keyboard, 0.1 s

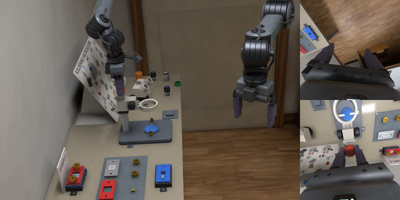R -197 808 1522, 0 100 0, 1 0 -100, 32. L 241 714 1094, 0 100 0, 80 0 -60, 94. Base. Camera 1027, -5 49 87, 100 10 0

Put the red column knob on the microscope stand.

R> z15
